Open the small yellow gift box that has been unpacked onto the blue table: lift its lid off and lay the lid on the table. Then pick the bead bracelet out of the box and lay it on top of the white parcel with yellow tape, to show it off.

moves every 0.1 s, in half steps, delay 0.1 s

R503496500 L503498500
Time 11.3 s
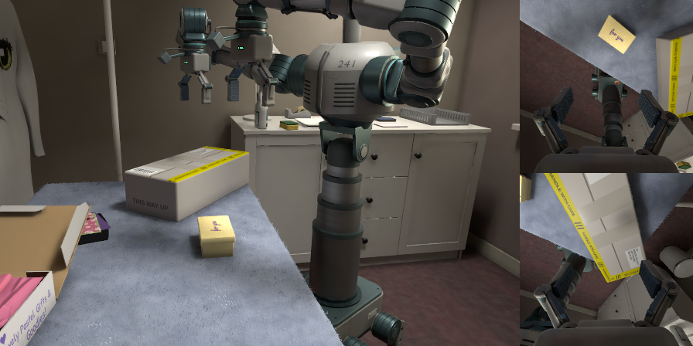C516 R454531531500600500431500573096e443490609 L496524455501600501431500573096e567480420

L500504500
L496516498500498500500
L489538496500484500500
L481562495500468500500
L475580494500454503500
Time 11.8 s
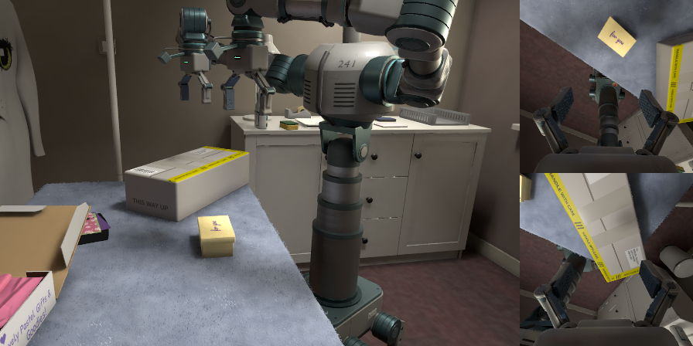C516 R454531531500600500431500573096e443490609 L493533454501600501423501564096e564484419

L472588494500442503500
L471590492500438503500e473534504
L471592492498436501500
L471592492500436503500
L471592492500436503500
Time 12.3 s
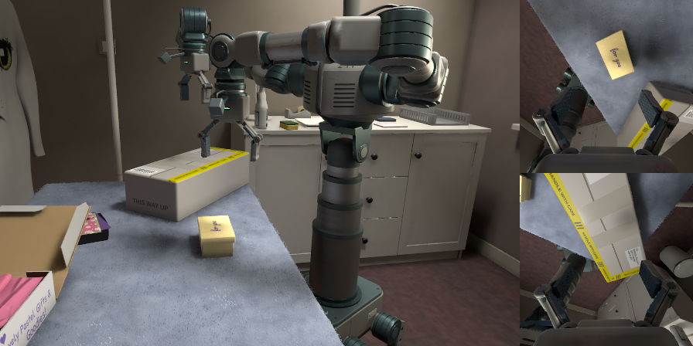C516 R454531531500600500431500573096e443490609 L484559452501600500401501511096e557494420

L475590494500446503500
L478584495500458503500
L485566494500474503500
L492542496
L499522498500498500500
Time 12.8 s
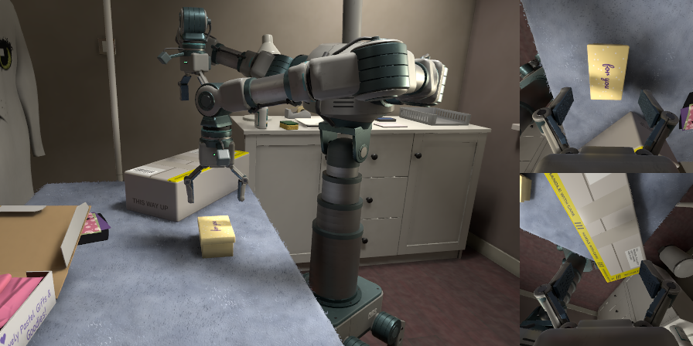C516 R454531531500600500431500573096e443490609 L479579451500600500402500478096e552505422

hold
hold
L503496500500500503500
hold
L503500500
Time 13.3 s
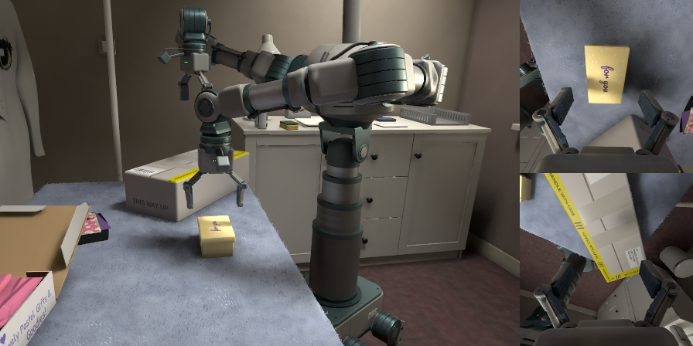C516 R454531531500600500431500573096e443490609 L478580451500600500402500478096e551506422

L502510499
L502526499
L503540500
L503546500e494522505
L504538499
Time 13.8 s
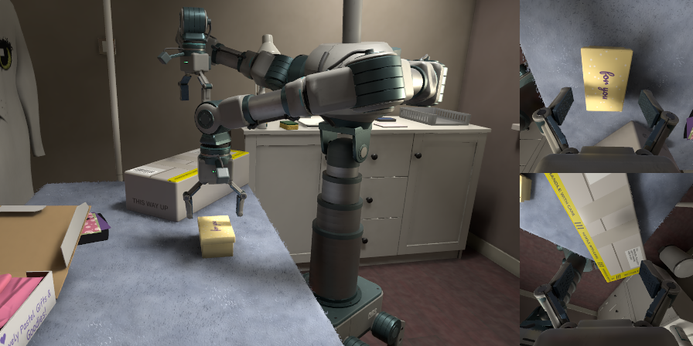C516 R454531531500600500431500573096e443490609 L478589450500600500402500478096e550510422

L503522500
hold
L503500500
L503496500500500500473
L503498500
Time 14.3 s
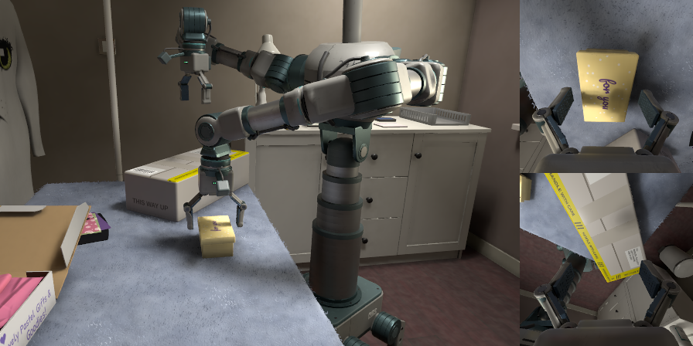C516 R454531531500600500431500573096e443490609 L479592450500600500402500478096e550512423

hold
hold
hold
L503498500500500503495
hold
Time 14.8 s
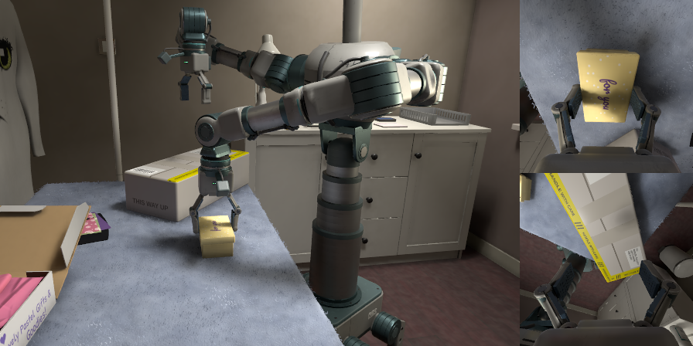C516 R454531531500600500431500573096e443490609 L479592451499600500402499478071e550512423

L502498499500500500500
hold
hold
L503492500
L503486500
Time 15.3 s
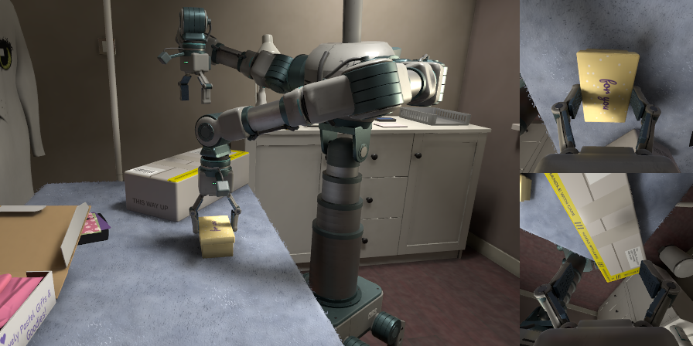C516 R454531531500600500431500573096e443490609 L478592450500600500402500478071e550512423

L503474500
L503464500
L503462500
L503470500
L503482500
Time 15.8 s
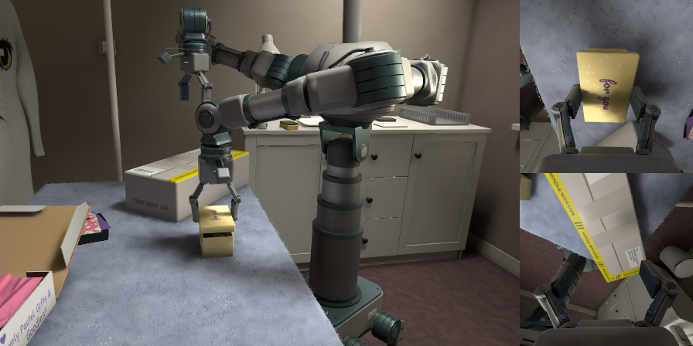C516 R454531531500600500431500573096e443490609 L478585450499600500402499478071e551508422

hold
hold
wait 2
L504496499
L506494501
hold
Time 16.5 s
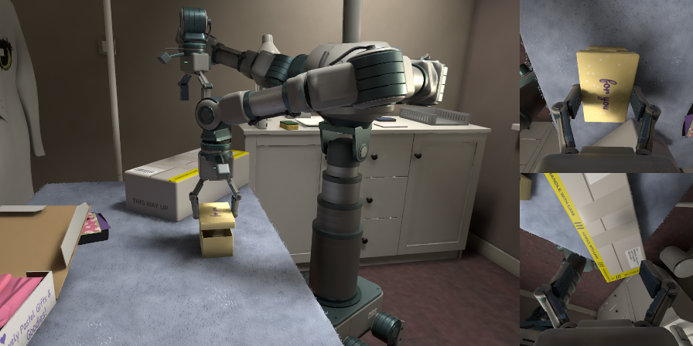C516 R454531531500600500431500573096e443490609 L479584450500600500402500478071e551507422

hold
L503498498
L505498483
L507496467
L510496438
L513498413
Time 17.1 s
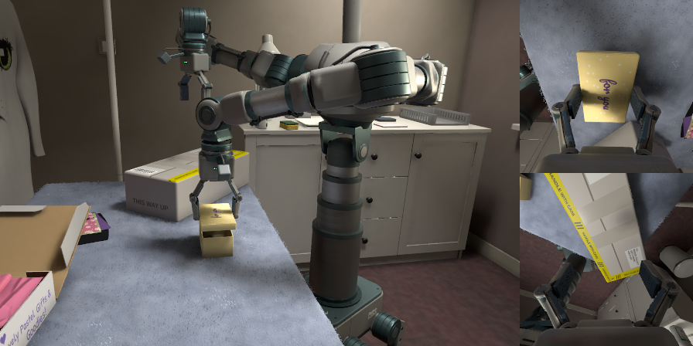C516 R454531531500600500431500573096e443490609 L479583445500600500402500478071e554507420

L514500396
L515508393
L514530402
R503498500 L511554417
L506564447
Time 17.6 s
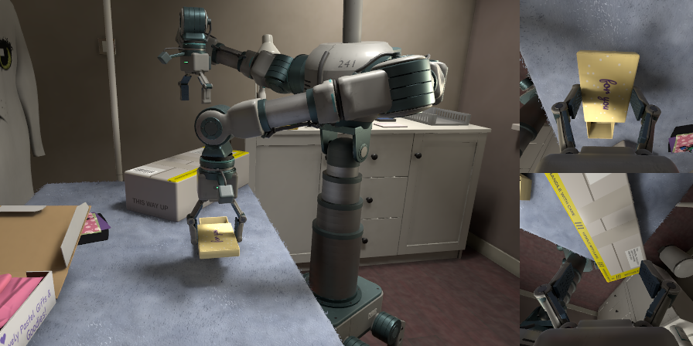C516 R454531531500600500431500573096e443490609 L483589419500600501402500478071e561513416

L506560475
L502540493
L502522499
L501508502
hold
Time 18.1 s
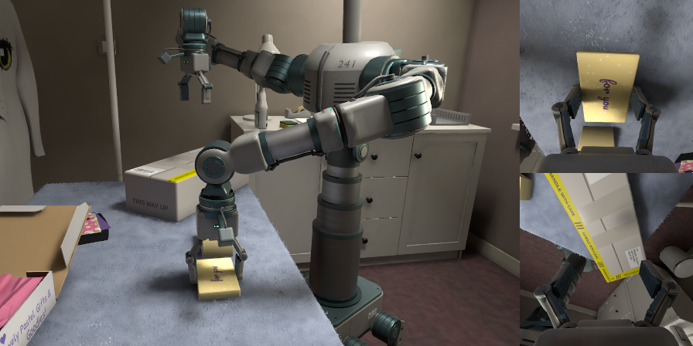C516 R454531531500600500431500573096e443490609 L484600413500600500402500478071e560519417

hold
R507502487500500500495 L504498502500500500518
R512510467500502500483
R519520441500506500500 L503496500
R526530418500510500480 L502494499
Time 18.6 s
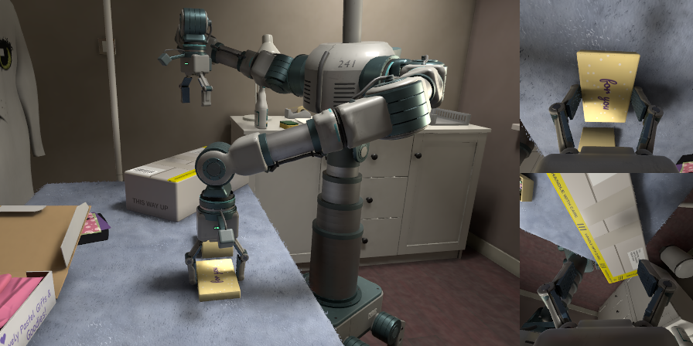C516 R456533526500600500432500573080e441488602 L484601413500600500402500478088e560519417

R531536404500516500500e480478395 L502484499e496488501
R531538398498520501480e487482390 L503470498
R531536398498520501500e493488388 L508444494
R533536400498520501480e499496386 L512426483
R531538398498522501500e504504389 L522426460
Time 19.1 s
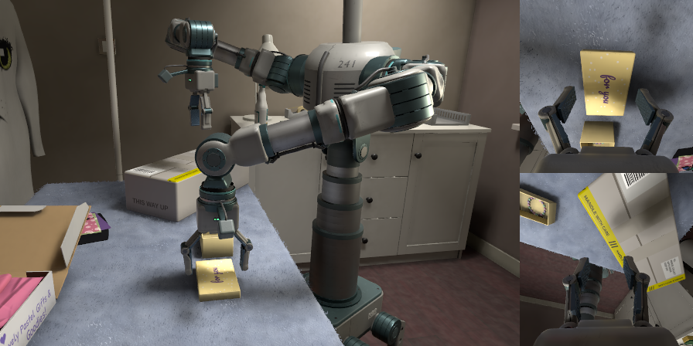C516 R463544500500600501444499583049e438483572 L484592412500600500402499478090e562512416

R531540398497522500482e511510392 L529438441
R530542399497520500500e518514394 L535454428
R530542399498520501500 L535466431
R529544402498522501500 L526478449
R529548405497522500500 L516484469
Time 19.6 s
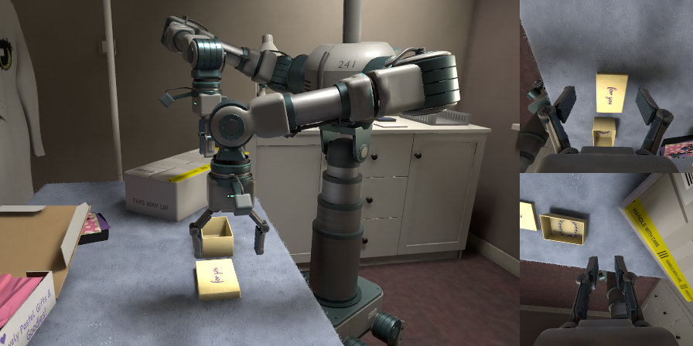C516 R472556473500600501462499592026e445487543 L492580395499600500402499478090e570508412

R527556409497520500500 L508490488
R525562413497520500500
R521568424497514502500
R517570441497508502500
R508558465497504500500
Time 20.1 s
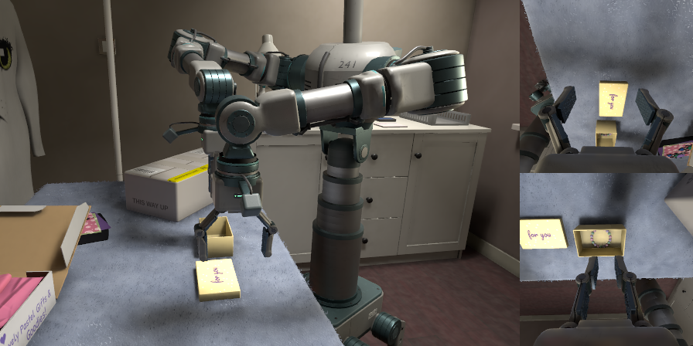C516 R479573449500600501477499597026e455500522 L493579392500600500402500478090e570507412

R503540488
R500518500
hold
hold
hold
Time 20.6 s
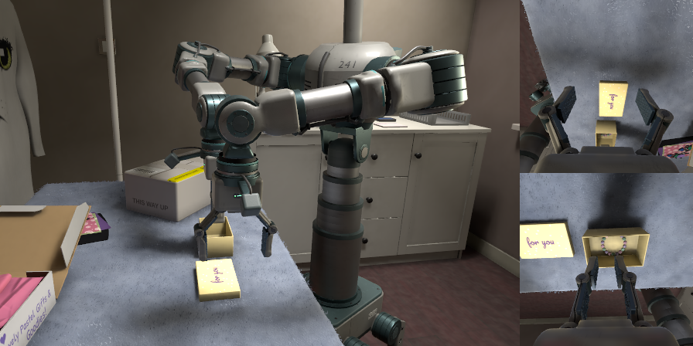C516 R480581446500600500478500598026e456504520 L493578393500600500402500478090e570507412

hold
hold
hold
R501494504 L499496506
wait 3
R497510502e505506493
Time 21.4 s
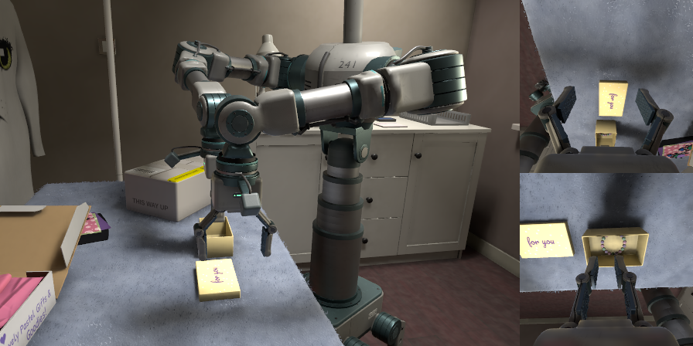C516 R480580446500600500478500598026e456503520 L493579393500600500402500478090e570507412

R496524501498500501500
R497542500497500500500
R497556500497500500500
R498556501
R500546503
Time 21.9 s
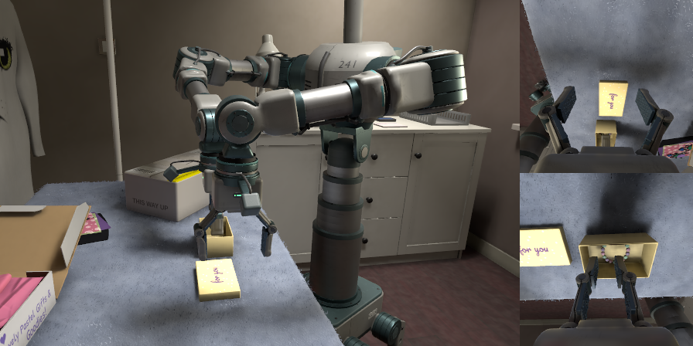C516 R479591445500600499478501598026e457510518 L493579393500600500402500478090e570507412

R500532503
R500518503498500501483
R501508502
hold
R501498502
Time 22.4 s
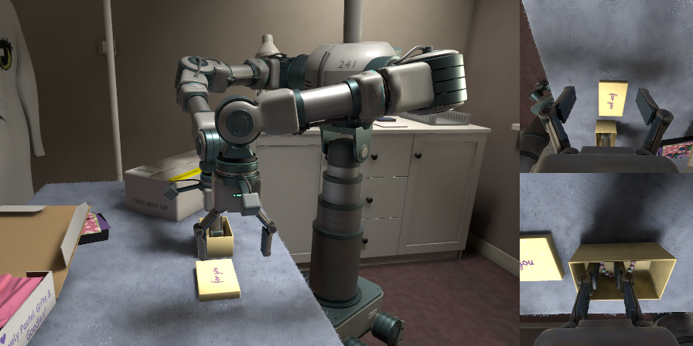C516 R479598445500600499478501598014e458513518 L493578393500600500402500478090e570507412

hold
hold
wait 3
R501484502
R501468502
R500444503
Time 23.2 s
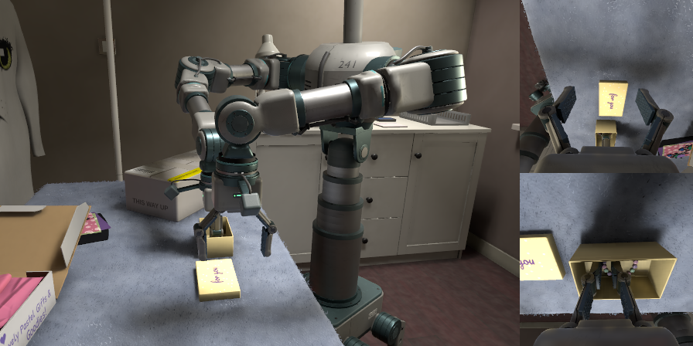C516 R479596445500600499478501598014e457511518 L493579393500600500402500478090e570507412

R500430503
R500436503
R502456503
R500478503
R498490501
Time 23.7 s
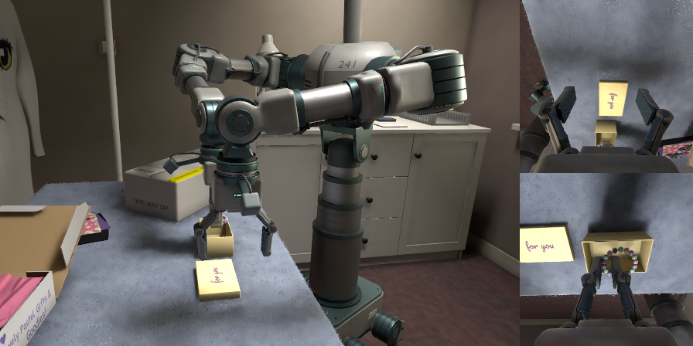C516 R479582445500600499478501598014e456504520 L493578393500600500402500478090e570507412

hold
hold
R496490514
R487482526
R473470547e475474536
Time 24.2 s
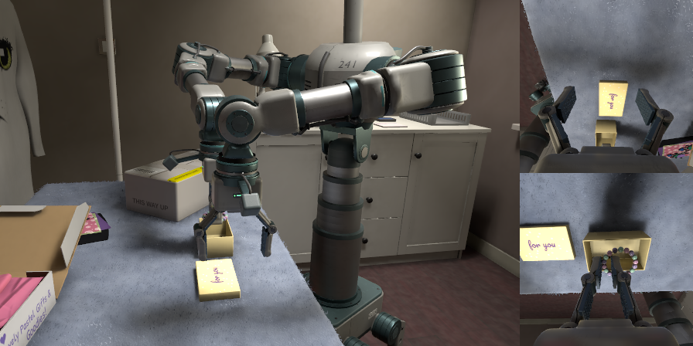C516 R478581446499600499478501598014e454503522 L493579393500600500402500478090e570507412

R464460564e466466553
R456452576
R452452581
R451454583
R451458586
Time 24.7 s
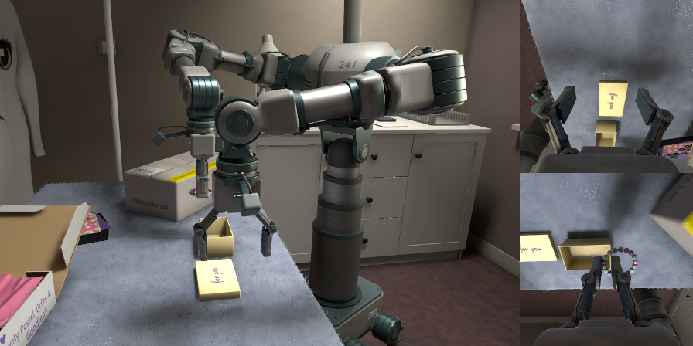C516 R467571464500600498478502598014e443494542 L493578393500600500402500478090e570507412

R449462587
R447466588
R447476591e482494589
R447488591e486500591
R446502589e490506587
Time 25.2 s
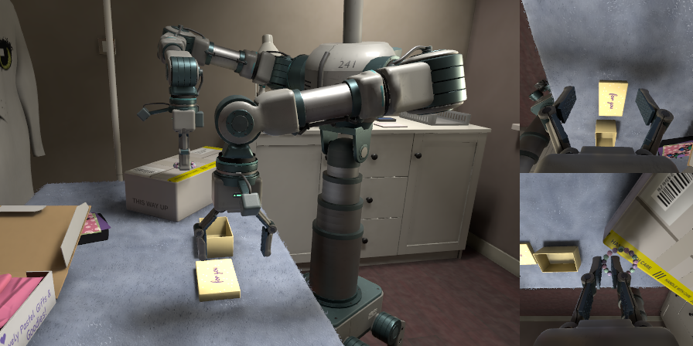C516 R452563487500600498478502598014e437491568 L493578393500600500402500478090e570507412

R451516583
R465528562
R480534539
R492528519
R499518506
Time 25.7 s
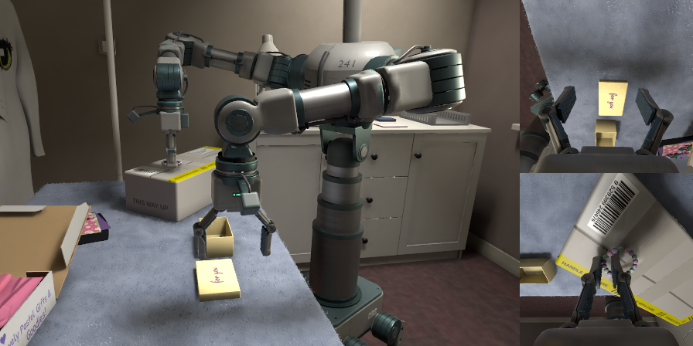C516 R442569504500600499478501598014e435495582 L493578393500600500402500478090e570507412

hold
hold
hold
hold
R500500500500500500512
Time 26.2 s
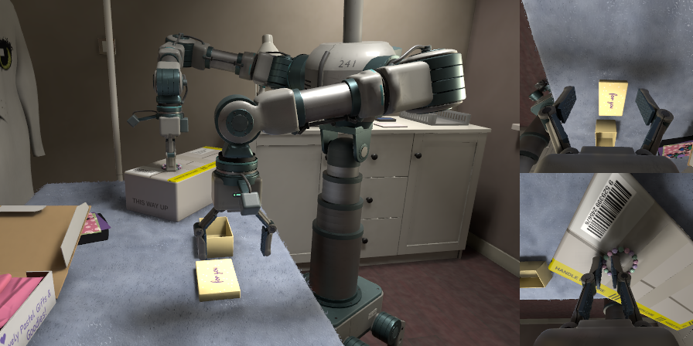C516 R442571504500600499478501598014e435496582 L493578393500600500402500478090e570507412

R500498500
R501498502
R501494502
R501484502
R502468503
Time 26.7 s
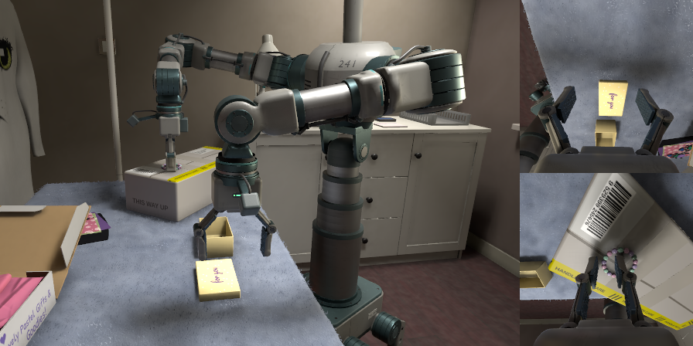C516 R442570504500600499478501598026e435495582 L493579393500600500402500478090e570507412

R509446508
R516430520500500500540
R530432540500500500540e510478538
R541448554500500500540e511484552
R536466548500500500540e509492544
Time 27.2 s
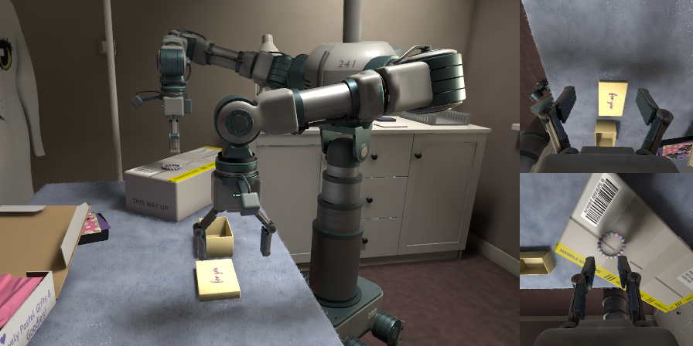C516 R445557508500600499478501598043e437491589 L493578393500600500402500478090e570507412

R525482534502500499534e506496523
R512492516
hold
R503498500
hold
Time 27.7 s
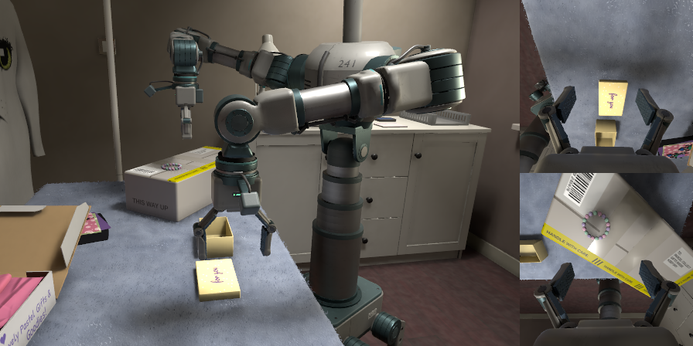C516 R450553516500600499478501598096e438490596 L493578393500600500402500478090e570507412

hold
hold
hold
R504496499
hold
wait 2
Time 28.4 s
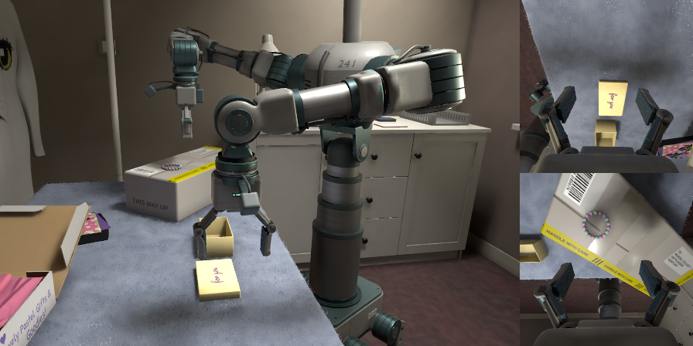C516 R451552516500600499478501598096e438490596 L493578393500600500402500478090e570507412

hold
hold
hold
hold
hold
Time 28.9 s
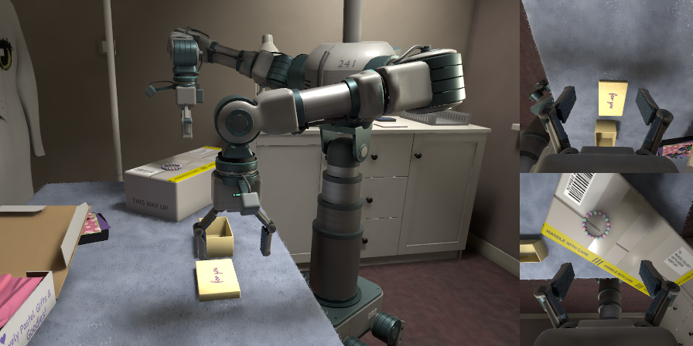C516 R451552516500600499478501598096e438490596 L493578393500600500402500478090e570507412

hold
hold
hold
hold
hold
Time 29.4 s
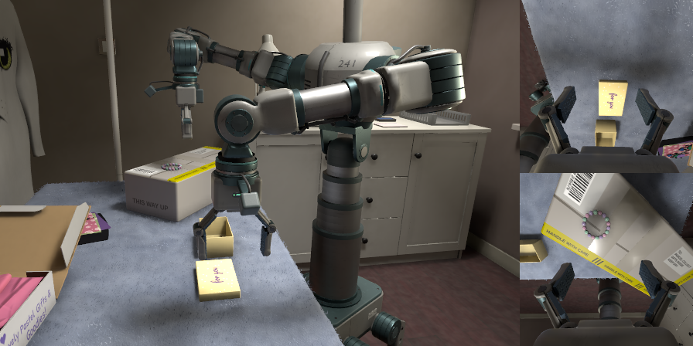C516 R451552516500600499478501598096e438490596 L493578393500600500402500478090e570507412

done
